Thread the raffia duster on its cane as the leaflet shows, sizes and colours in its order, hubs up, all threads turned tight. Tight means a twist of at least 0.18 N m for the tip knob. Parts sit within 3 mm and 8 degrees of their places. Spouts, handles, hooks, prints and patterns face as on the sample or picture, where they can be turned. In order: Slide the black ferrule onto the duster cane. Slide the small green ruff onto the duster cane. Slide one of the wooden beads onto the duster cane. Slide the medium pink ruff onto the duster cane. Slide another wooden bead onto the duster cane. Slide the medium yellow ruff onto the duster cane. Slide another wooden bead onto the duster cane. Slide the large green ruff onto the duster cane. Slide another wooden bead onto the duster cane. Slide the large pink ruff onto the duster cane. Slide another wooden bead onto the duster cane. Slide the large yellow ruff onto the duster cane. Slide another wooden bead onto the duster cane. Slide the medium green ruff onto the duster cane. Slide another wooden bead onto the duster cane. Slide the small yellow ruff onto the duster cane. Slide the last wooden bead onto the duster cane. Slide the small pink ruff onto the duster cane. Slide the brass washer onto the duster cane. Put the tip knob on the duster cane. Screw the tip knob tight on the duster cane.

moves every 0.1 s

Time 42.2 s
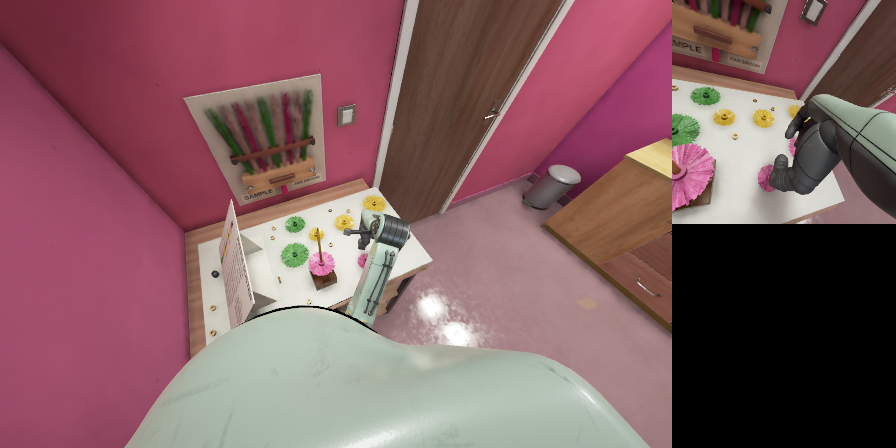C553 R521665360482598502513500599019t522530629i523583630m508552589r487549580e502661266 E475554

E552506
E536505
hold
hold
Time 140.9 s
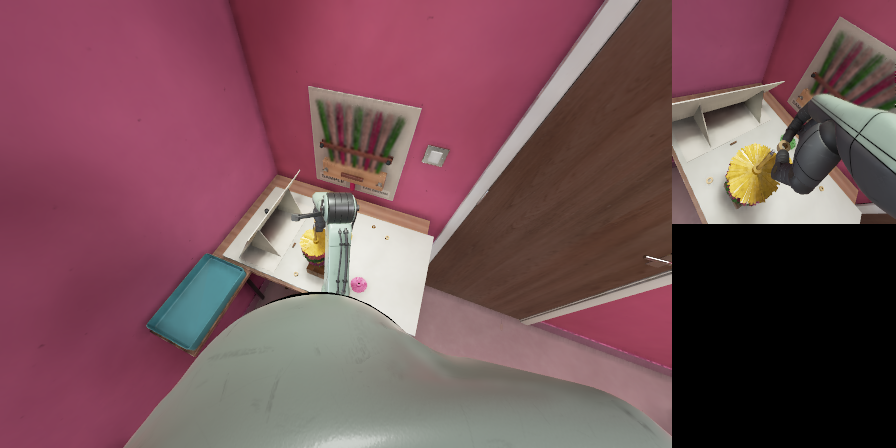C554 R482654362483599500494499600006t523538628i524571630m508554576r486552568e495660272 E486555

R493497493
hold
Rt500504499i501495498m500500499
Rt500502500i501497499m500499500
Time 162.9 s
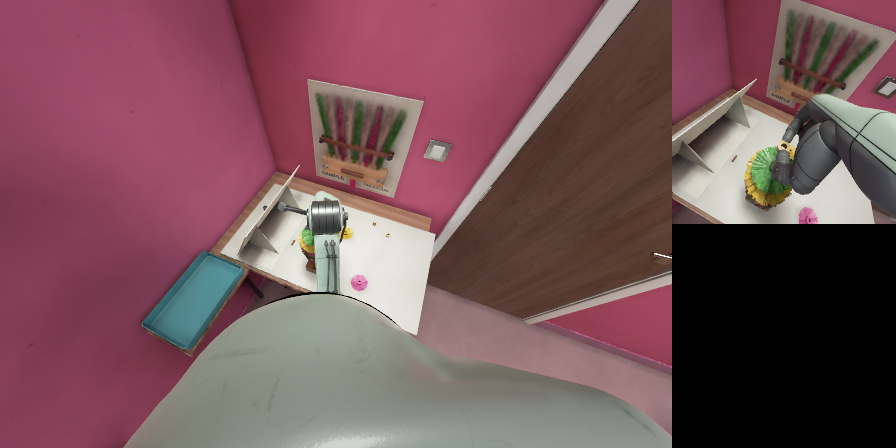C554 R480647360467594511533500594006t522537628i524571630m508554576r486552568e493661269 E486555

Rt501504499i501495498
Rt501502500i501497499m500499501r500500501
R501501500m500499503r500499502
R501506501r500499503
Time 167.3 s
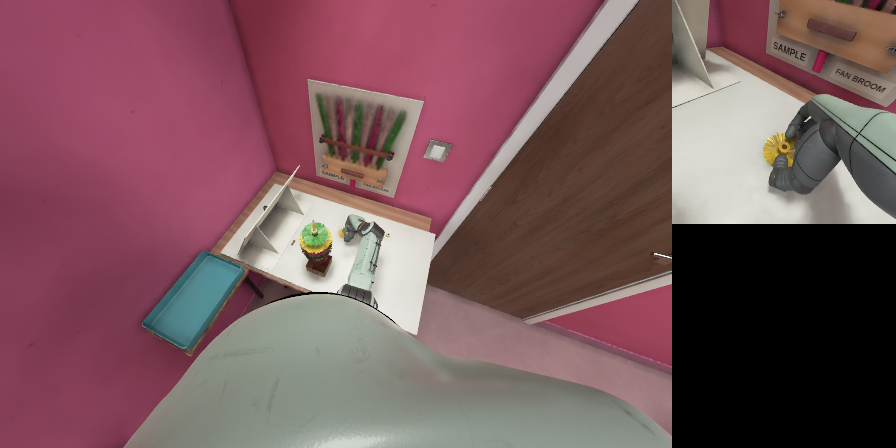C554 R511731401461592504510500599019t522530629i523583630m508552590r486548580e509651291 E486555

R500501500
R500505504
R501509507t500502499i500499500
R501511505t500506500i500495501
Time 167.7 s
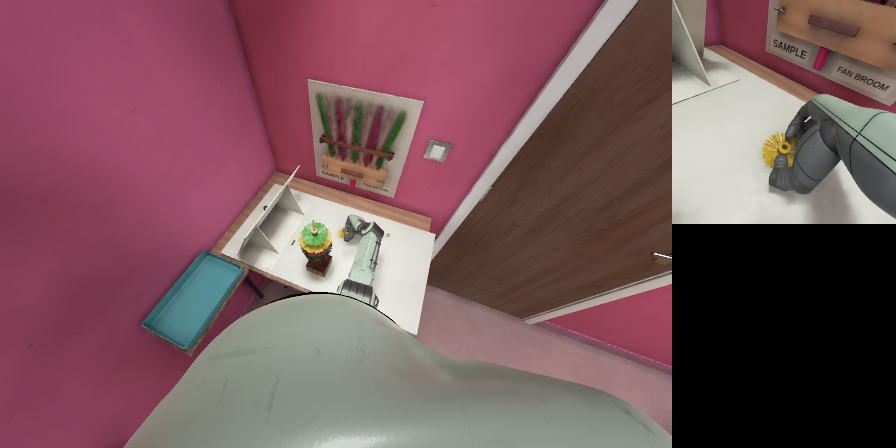C554 R511734403461592504510500599017t522531629i523583630m508552590r486548580e510649294 E486555

R500510502t500509500i501492501
R500506500t500505500i500499500
Rt500500499i500499499m500500499r500500499
Rt500501498i500498498m500500496r500500496
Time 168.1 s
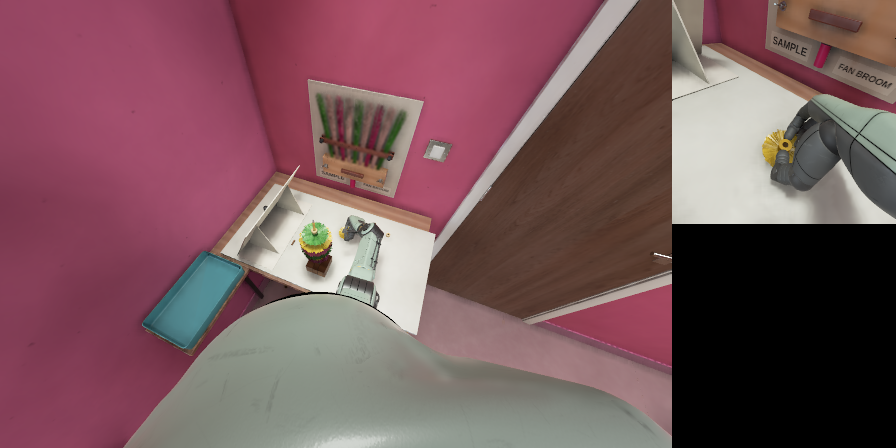C554 R511736403461592504510500599009t522537628i523578630m508552589r486548579e511648297 E486555

Rt500502498i501495498
Rt500503499i501495499m500500496r500500496
Rm500500496r500500497
Rt500501501i500499501m500500496r500500497
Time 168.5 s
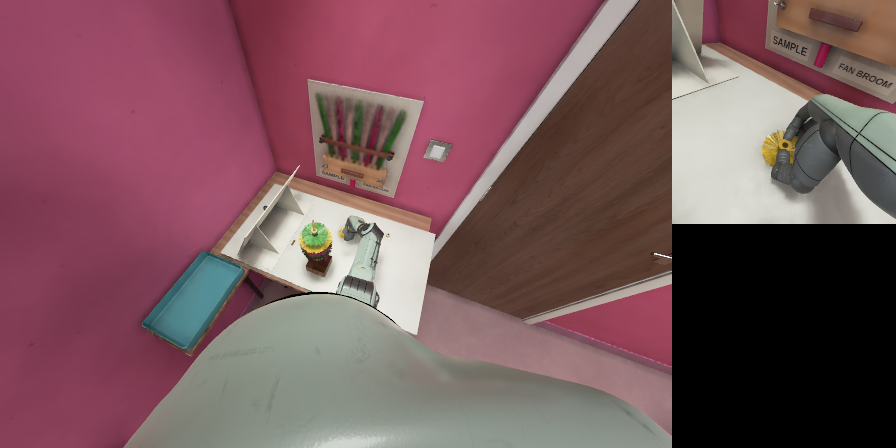C554 R511736403461592504510500599006t523538627i524574629m508552584r486548574e511648296 E486555

R499498499m500500496r500501497
R499487500
R499475500t500502499i500498499m500501498r500501499
R498466496500499500500i500497499
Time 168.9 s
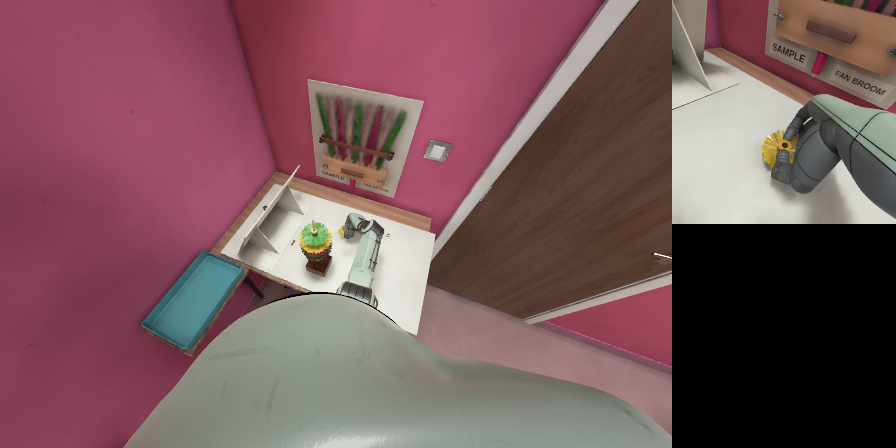C554 R511729402461592504510500599006t523538628i524575630m508553580r486550572e509650293 E486555

R496461493500497500500t500503499r500501499
R494457490500496500500i500497499m500500499r500501498
R493455488500496501500t500504499i500496499m500500498r500501498
R491453486499497501500t501505498i501495498m500501497r500501498
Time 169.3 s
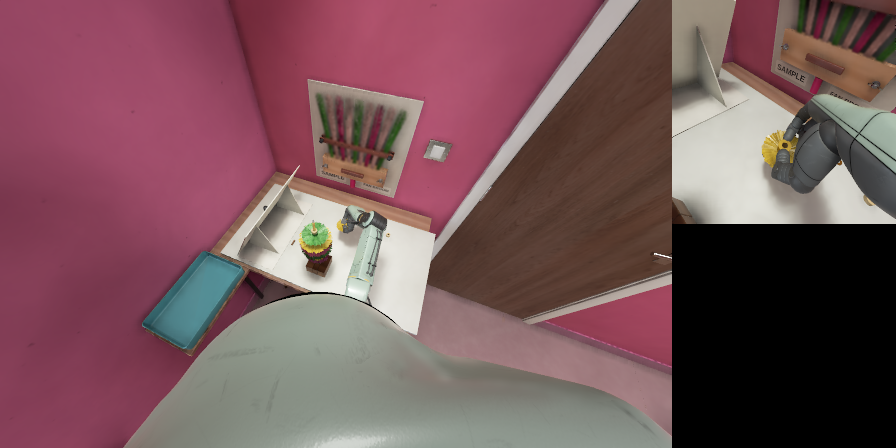C554 R508709398462592503506499600006t522539628i524574630m508553578r486551570e507655285 E486555

R490451484r500501498
R489451483t501506498i501495498
R488450482500501501500t500505498m500500499
R488451482500504501500
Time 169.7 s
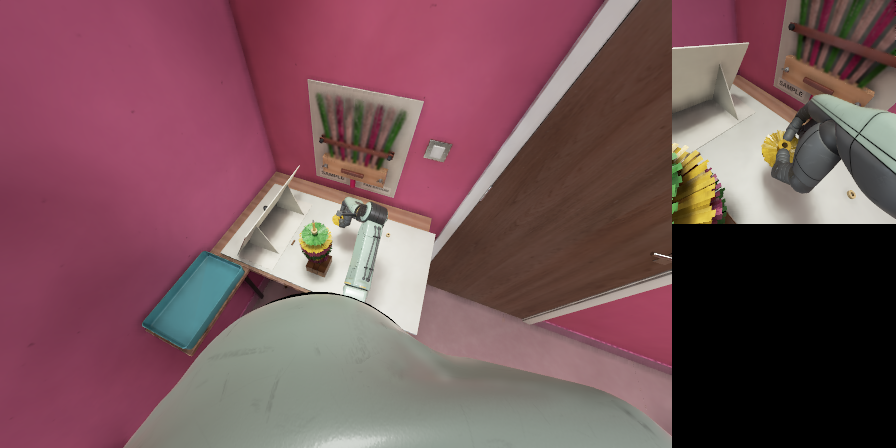C554 R503687390462592504507499600006t523539628i524574630m508554576r486552568e504657278 E486555

R487451482499506501500
R486452481499507500500
R486453480499509500500
R486453480499510501500
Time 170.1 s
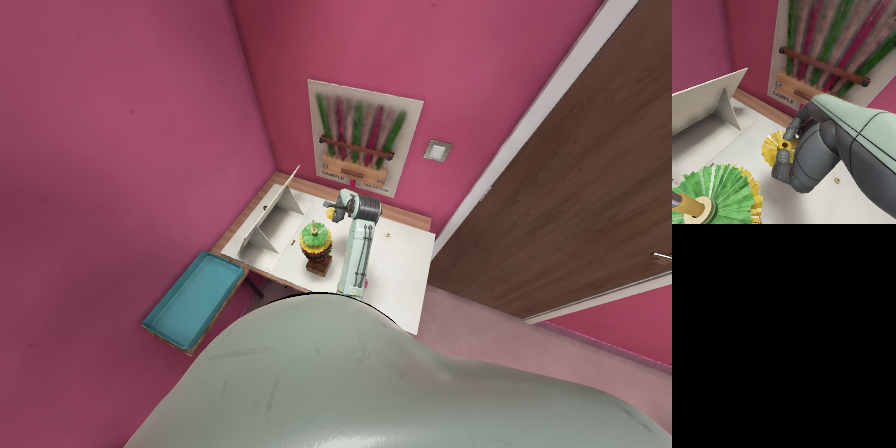C554 R497666382462592509521499598006t523539628i524574630m508554576r486552568e501659274 E486555

R485452480499510501500
R483456479499508500500
R481462476499506500500
R478472474499503501500
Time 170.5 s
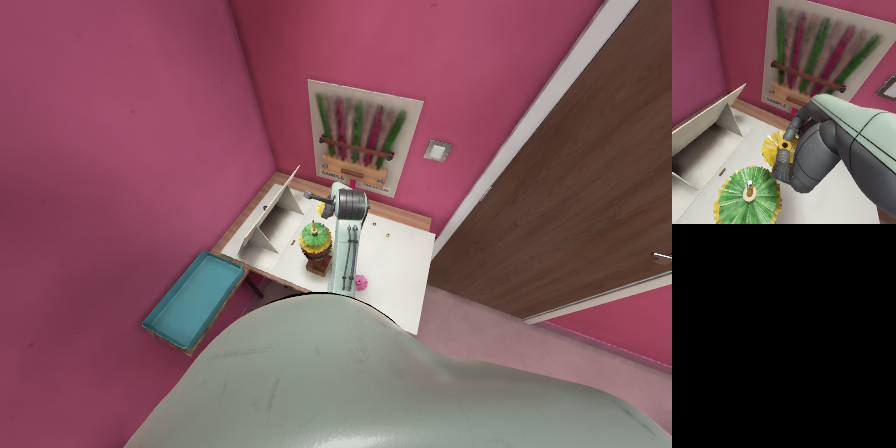C554 R490648372464592513533499595006t523539628i524574630m508554576r486552568e498659275 E486555

R476482472
R477490473500498500500
R480497477500496500500
R486500485
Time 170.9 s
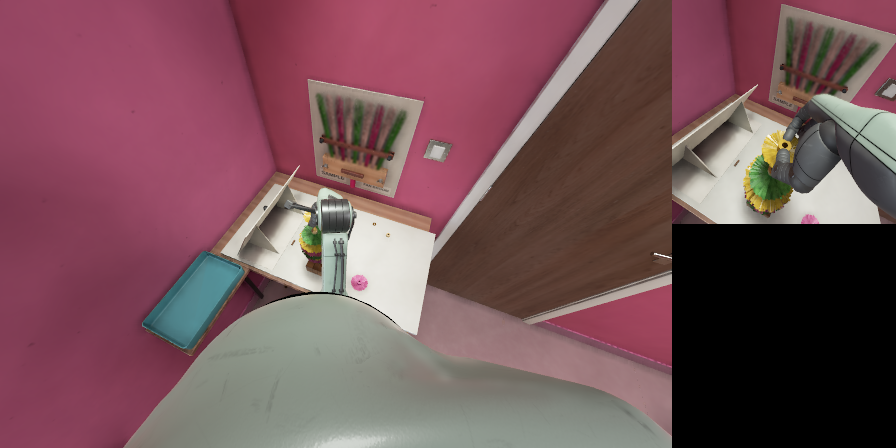C554 R480644361463592513530499595006t523539628i524574630m508554576r486552568e495660270 E486555

R494501494t500504499r500500499
Rt500503499i501496498
R500500501499499500500t500501500i500498499m500500501r500500501
Rm500499502r500499502
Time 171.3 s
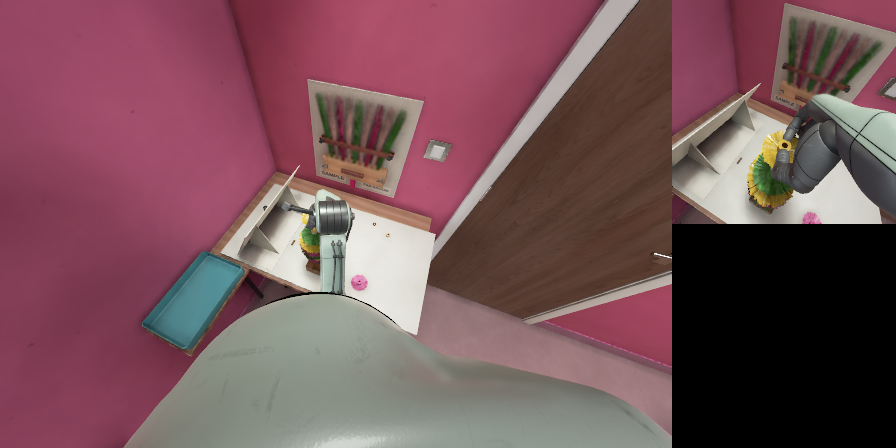C554 R480645360463592512529500596006t523539628i524574630m508554576r486552567e495660269 E486555

Rm500499503r500499503
R500504499m500499503r500499503
R499510499
R499514499
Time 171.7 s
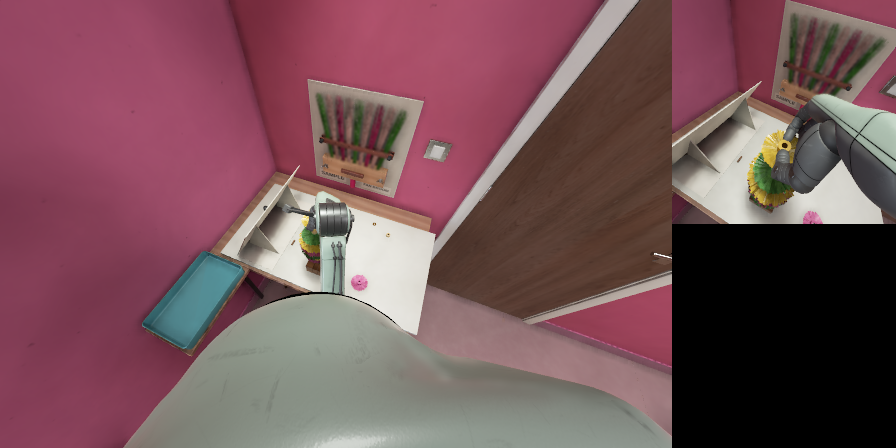C554 R479647360463592511529500596006t522538629i524574630m508553580r486550571e495661268 E486555

R500515500
R500518500
R500525500
R500525500t500501500i500499500
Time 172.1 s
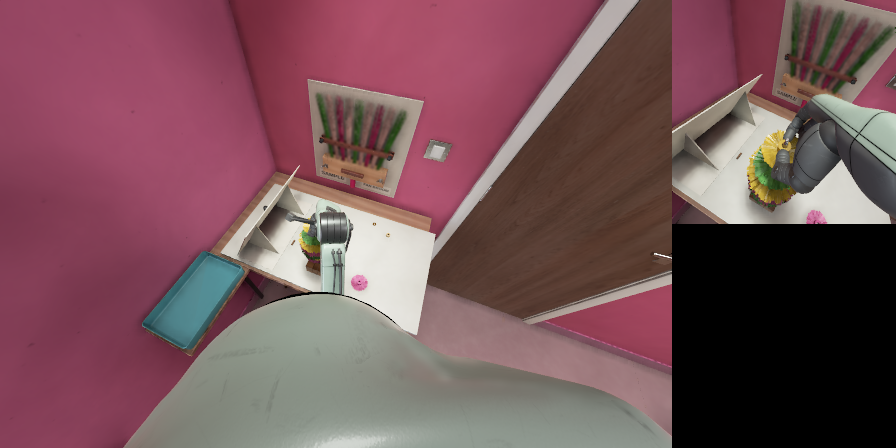C554 R479655360463592511529500596006t522538629i524574630m508553580r486550571e494662260 E486555

R500519499t500499500i500499500
R500511499i500501500
R500504500
Rt500499500i500502500
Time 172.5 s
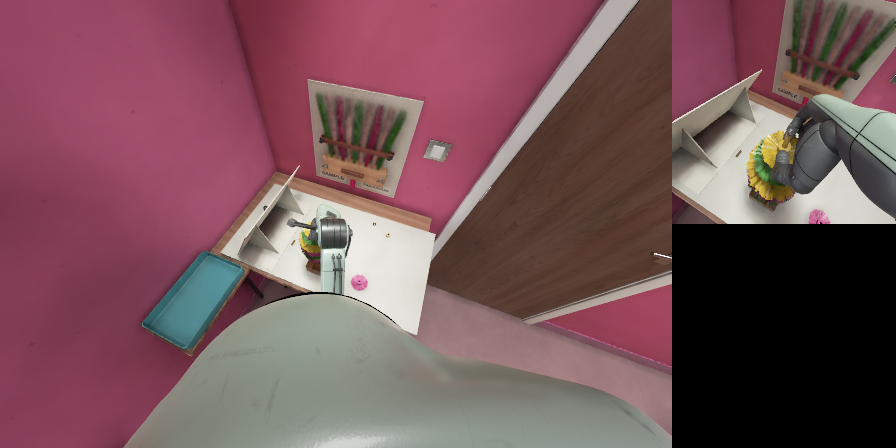C554 R479661360463592511529500596008t522537629i524575631m508553580r486550571e494663255 E486555

Rt500498500
R500500500t500495500i499504500
Rt500496500i499504500m500500503r500499503
Rm500500506r500499505
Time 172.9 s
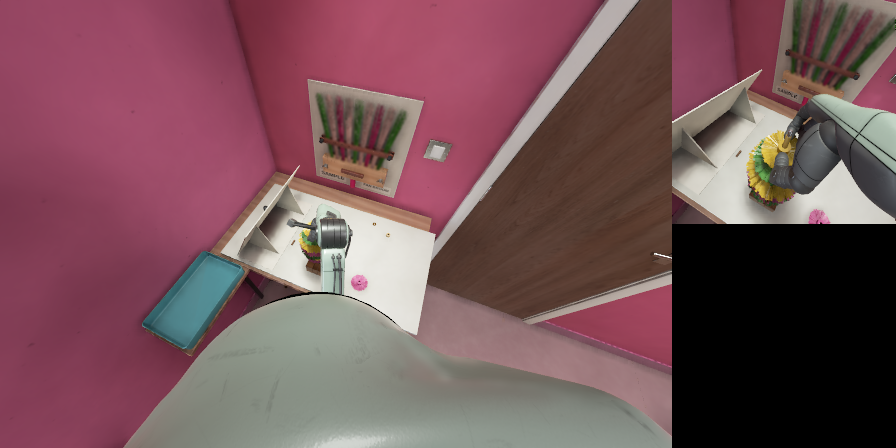C554 R479661360463592511529500596014t522533629i523579631m508553582r486550573e494663255 E486555

Rm500500507r500499506
R502500499t500498500i500502500m500500505
R511496497t500497500i500503500m500500503r500499503
R522494495m500500502
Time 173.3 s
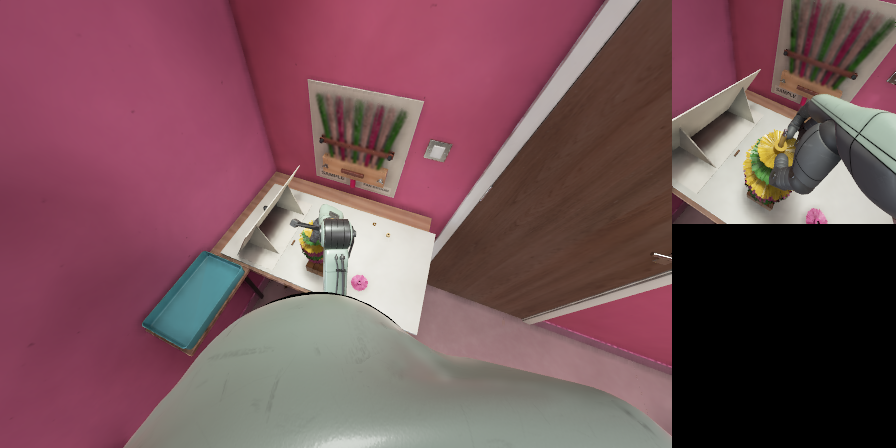C554 R483660359463592511529500596018t522531629i523582631m508553588r486548578e495663255 E486555

R533502500500501500500t500499500
R540513507500503500500r500500501
R540523513500504500500m500500501
R536530517500504500500
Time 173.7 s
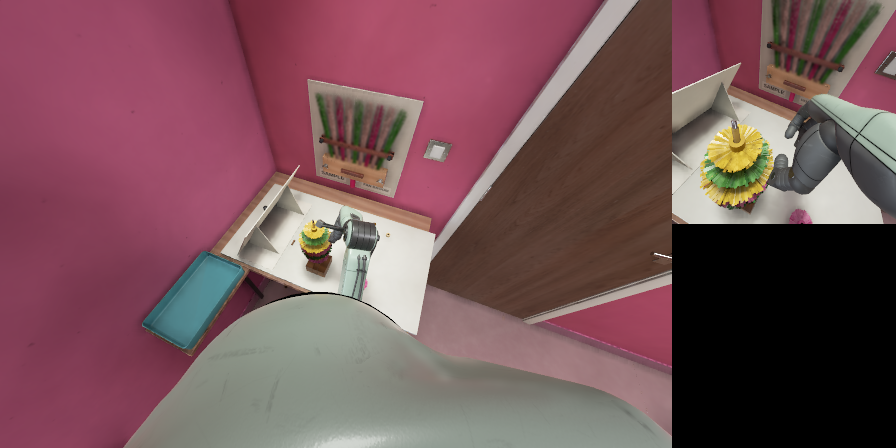C554 R497665361463592512532500595018t522530629i523583631m508552589r486548579e496663255 E486555

R534532519500504500500
R534532520500505499500
R535532520501505499500
R535533519501505499500
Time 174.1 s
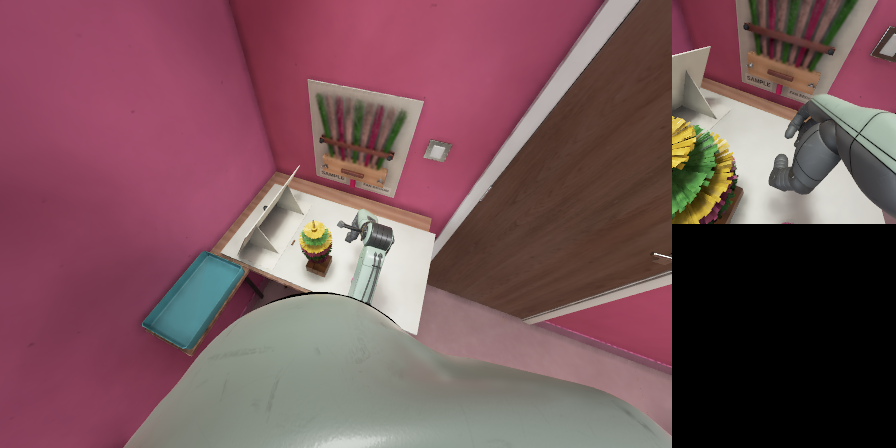C554 R515681371463592515539501592018t522530629i523583631m508552590r486548580e499662258 E486555

R535533519500505499500
R535532520500505499500
R534532520501505499500
R534532520501505499500
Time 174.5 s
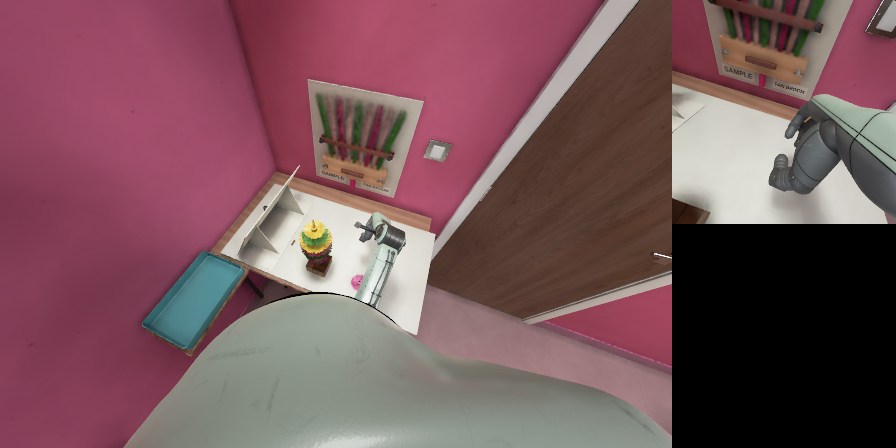C554 R531696379464592517545501589018t522530629i523583631m508552590r486548580e503661264 E486555

R535533519500505499500
R534532519500504499500
R534532520501504499500
R534532520501505499500
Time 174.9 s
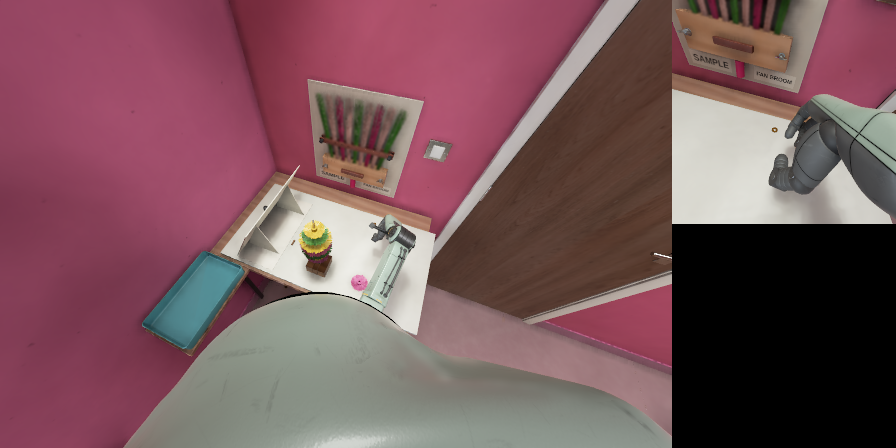C554 R546710388465592519550501587018t522530629i523583631m508552590r486548580e510658273 E486555

R533530519500505499500
R532529518500504498500
R526529516501504498500
R519529513501503499500
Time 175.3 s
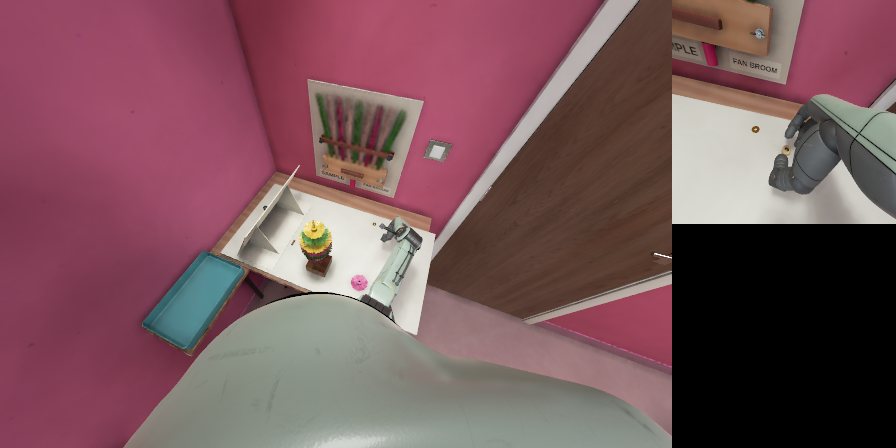C554 R559724395467592521555501584018t522530629i523583631m508552590r486548580e519652284 E486555

R514527511500502499500
R508524508
R503518505
R500509503
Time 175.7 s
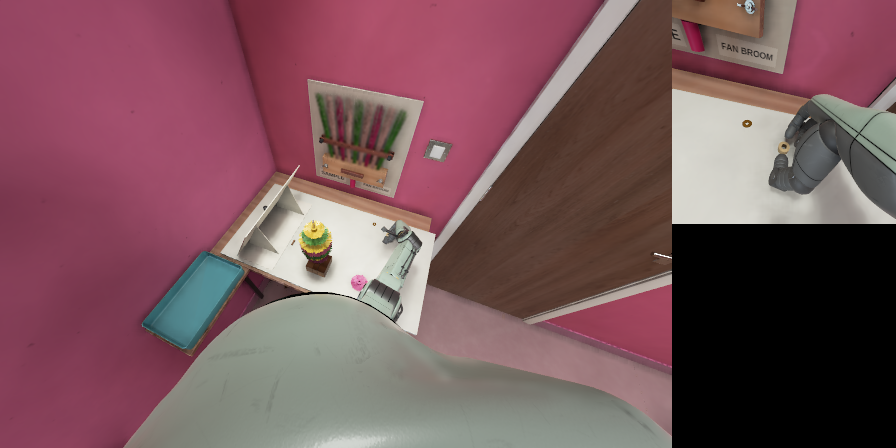C554 R563733397467592521556501583018t522530629i523583631m508552590r486548580e525647292 E486555

hold
R499499500
hold
R501502502
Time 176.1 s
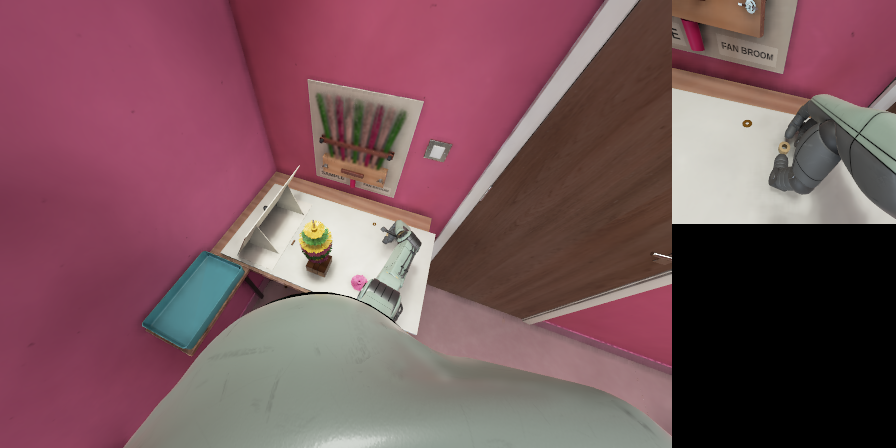C554 R563733398468592521556500583018t522530629i523583631m508552590r486548580e525646293 E486555

R504507505
R504510506t500503500i500497500
R502511504t500506500i501493500
R501509501t500509500i501490500
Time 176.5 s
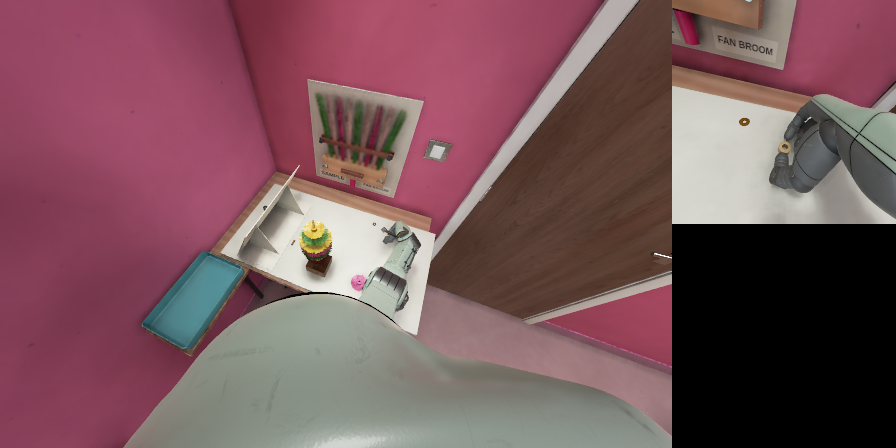C554 R564737400468592521556500583014t522533629i523580631m508552590r486548580e529641298 E486555

Rt500508500i501495500
R500501499t500504500
Rt500496500i500498499m500500499r500500499
Rt500497499i501495498m500500496r500500497
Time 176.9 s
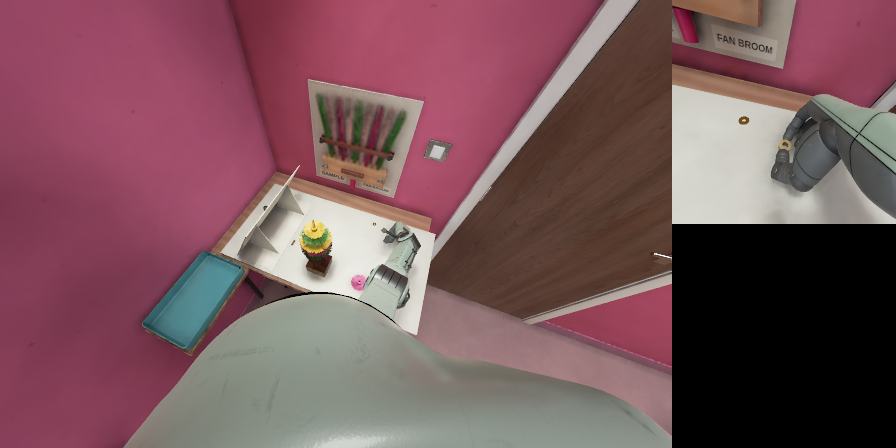C554 R564738400468592521556500583007t523537628i524574630m508553589r486548579e530640300 E486555

Rt500499498i501494497r500500496
Rt500502498i501497498m500500496
Rt500505499i500496499m500500496r500500497
R499495500t500502500i500498500m500500496r500500497
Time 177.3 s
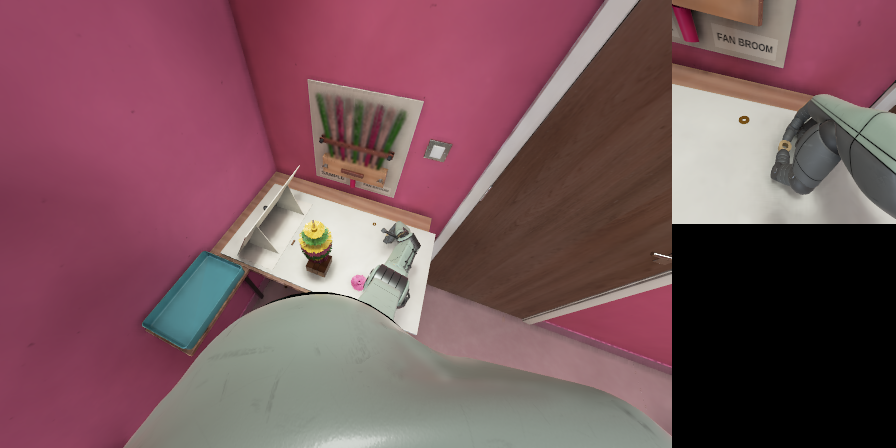C554 R564738400468592521556500583006t523537627i524572630m508553583r486548575e530640300 E486555

R499486500t500500501i500499501m500500496r500500497
R499480499m500500497r500501497
R493477497501499500500i500498499
R486476495501498500500t500501499i500497498r500502498
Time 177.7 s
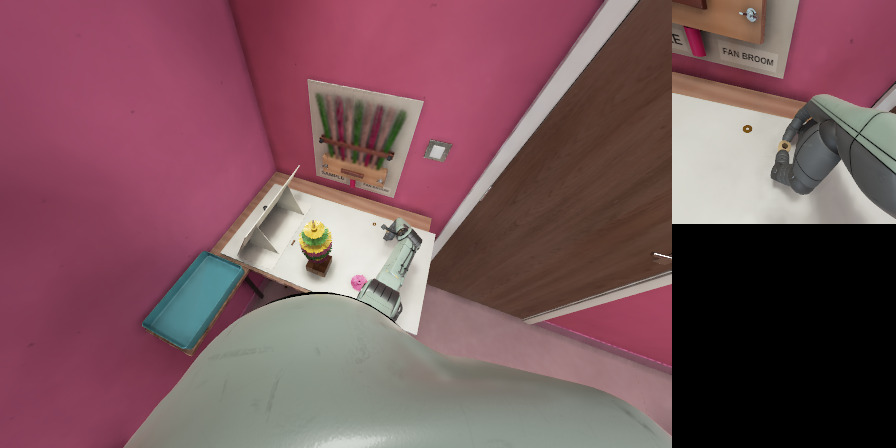C554 R562729399468592522555500583006t523537628i524572631m508553580r486549571e524647292 E486555

R483476493500498500500t500502499i501496498m500501499
R478475491500497501500t500503499m500501498r500501498
R472475489500496501500i501496498m500501497r500501498
R468473488500495500500t500504498r500501498
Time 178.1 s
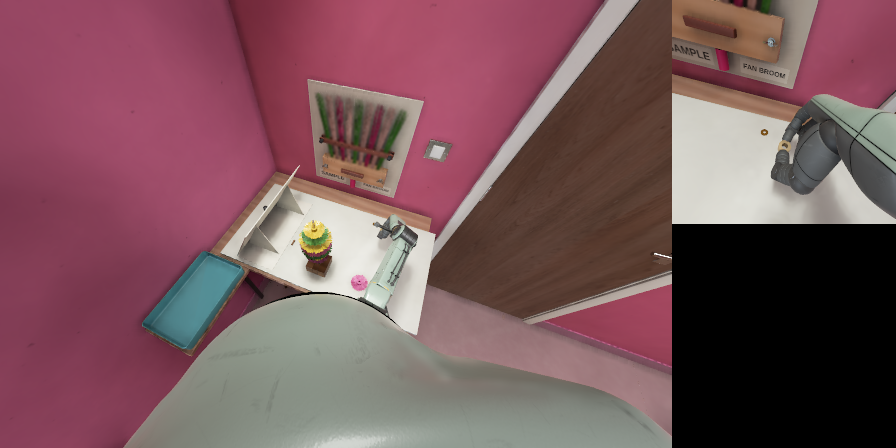C554 R551718394467592520551499586006t523537628i525572630m508554577r486551569e516654282 E486555

R467469486500496500500t500505498i500494498m500500498
R466465485500496501500r500500499
R466464484i501494498r500500499
R467463485499497501500
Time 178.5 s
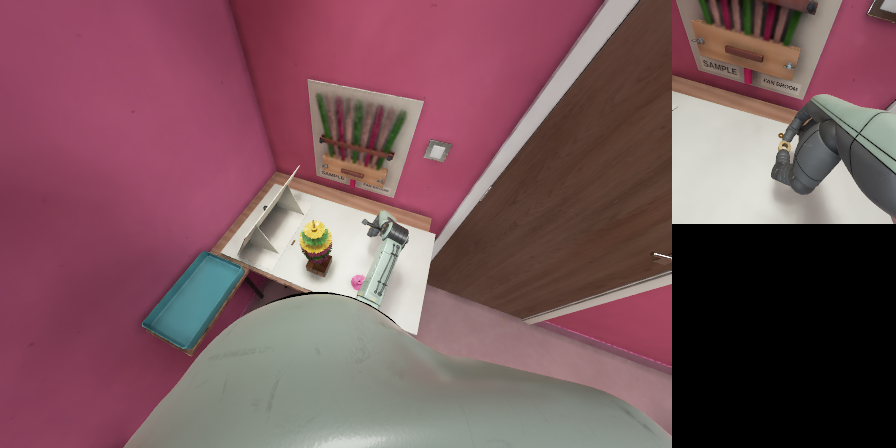C554 R536702388467592519548499588006t522538628i524571631m508554576r486551568e508659272 E486555

R467463485499497501500
R467463485500497501500
R468462485500497501500
R468462485499497501500
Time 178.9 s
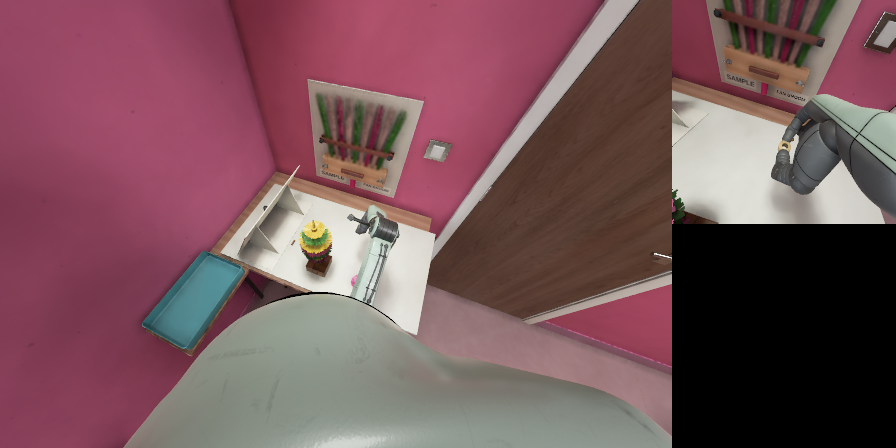C554 R522685381466592518545499589006t522538628i524571631m508554576r486551567e502661266 E486555

R467463485499497501500
R467463485499496501500
R468462485
R468462485500497501500
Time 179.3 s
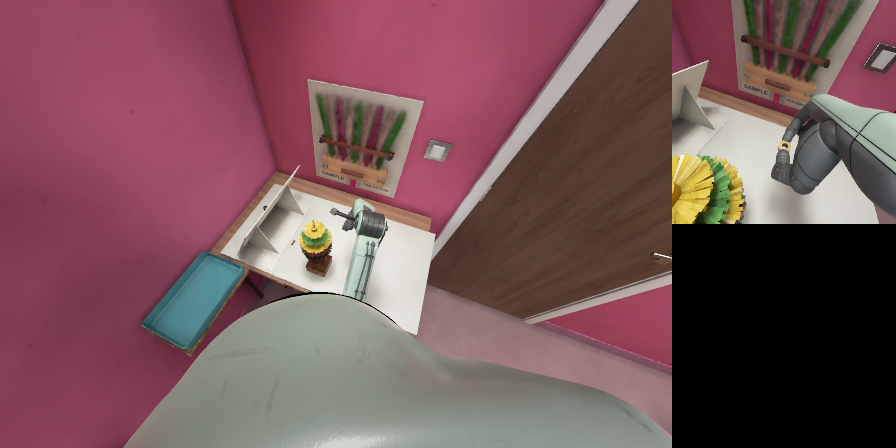C554 R508668374465592517542499591006t522538628i524571631m508554576r486551567e499661264 E486555

R467462485500497501500
R467463485499497501500
R467466485499496501500
R467471485499495501500
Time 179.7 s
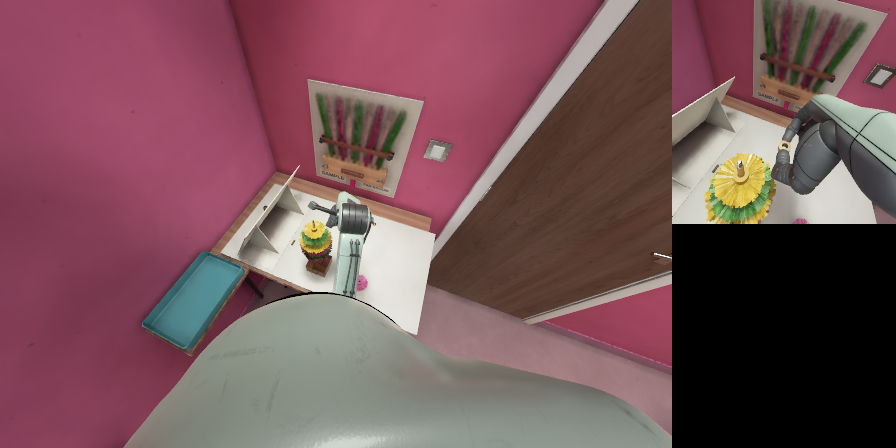C554 R494653367464592516538499592006t522538628i524571631m508554576r486551567e497661266 E486555

R466478485499494501500
R467484485499494500500
R472490487500494500500
R480495491500495501500
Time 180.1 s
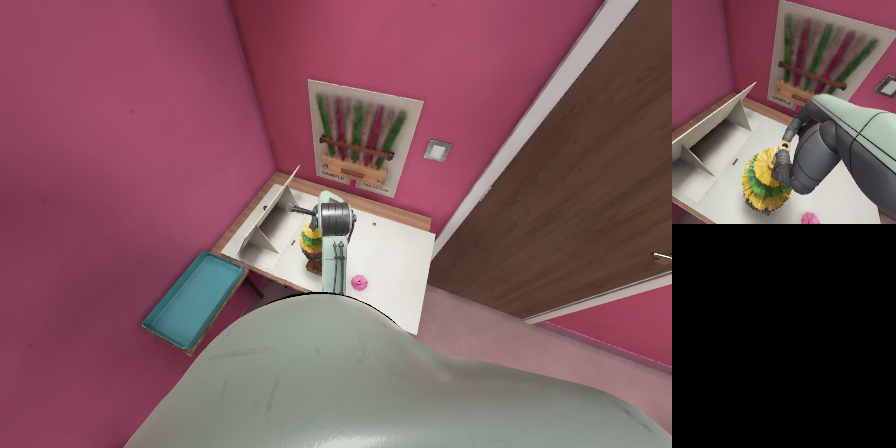C554 R481647361464592513531499595006t522538628i524571631m508554576r486551567e495661268 E486555

R491499496t501504499
Rt501503500i501495498
Rt500501500i500497499r500500501
Rm500500502r500499502
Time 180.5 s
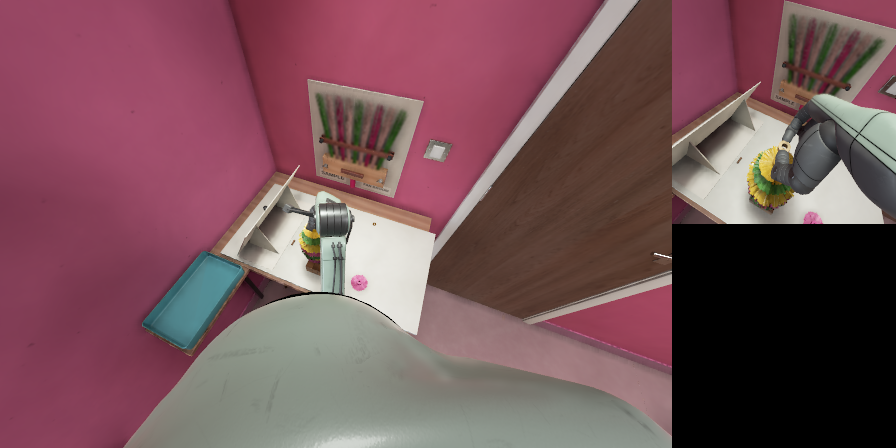C554 R479646360463592512530500595006t523537629i524571631m508554576r486552567e494661267 E486555

R499502500m500499503r500499503
R499506500m500499504
R499511500
R500512501
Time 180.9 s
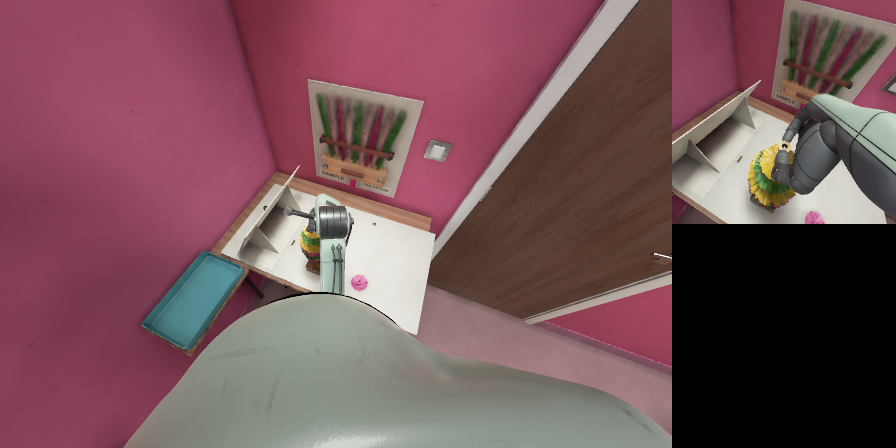C554 R479649360463592512530500595006t523537629i524571631m508553580r486551570e494661265 E486555

R500513500
R500516500r500499501
R500516500i500498499r500500501
R500513500t500501500i500499500r500501500
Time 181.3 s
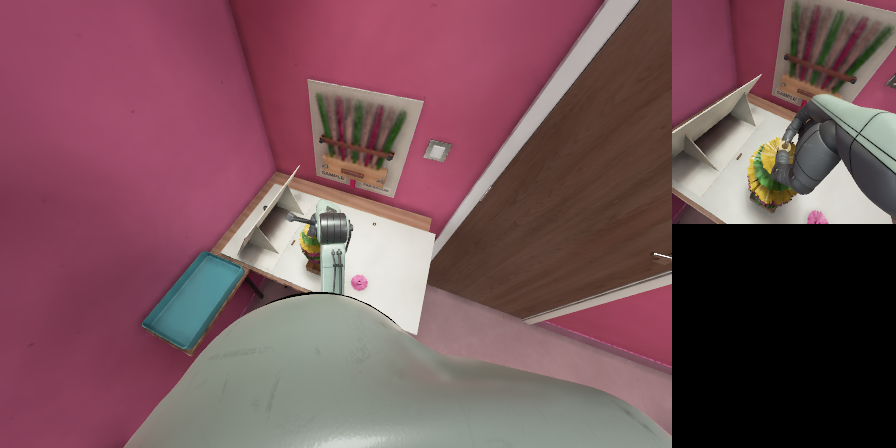C554 R479656360463592512530500596006t523537629i524571631m508553580r486550571e494662260 E486555

R500509500t500499500i500501500r500501499
R500505500
Rt500499500i500501500
Rt500498500i500501500
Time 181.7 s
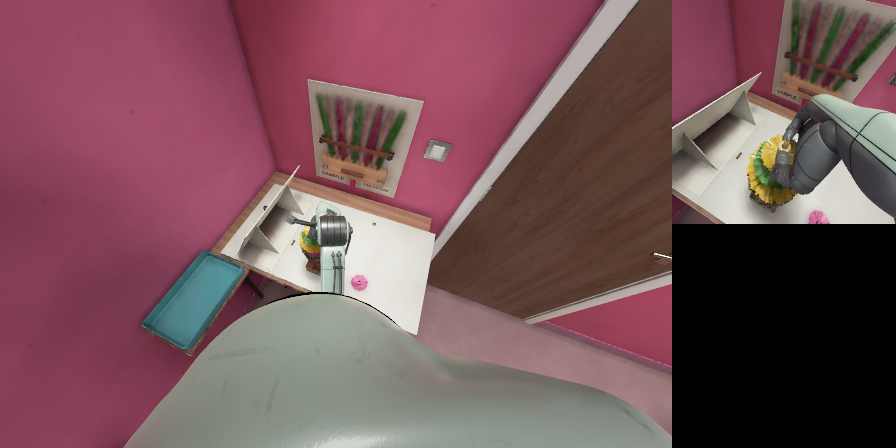C554 R479658360463592512530500595008t523536629i524573631m508553580r486551570e494663257 E486555

Rt500495501i499504500
Rt500494500i499508499m500500504r500498504
Rt500497500i499506499m500500506r500499506
Rt500502499i500502499m500500507r500499506
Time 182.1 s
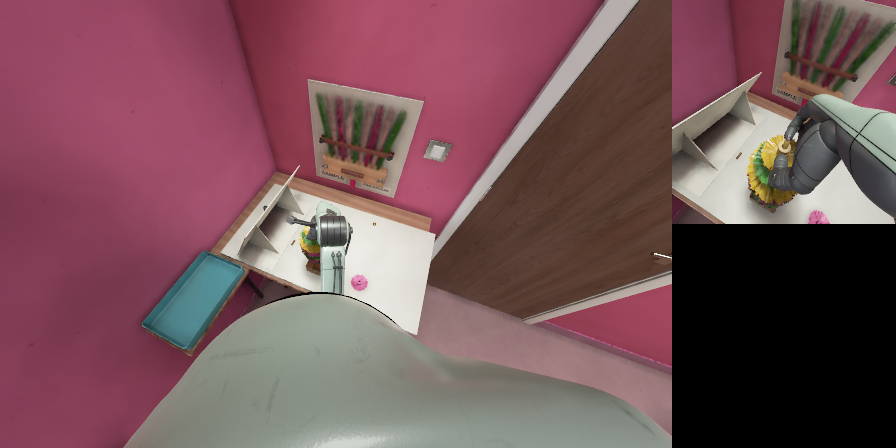C554 R479658360463592512530500595017t522530629i523580630m508552585r486549575e494663257 E486555

R509497497t500499500i500503500m500500505r500499505
R521494493t500499500
R531504490500499500500m500500502r500499502
R536520488500498500500r500500501
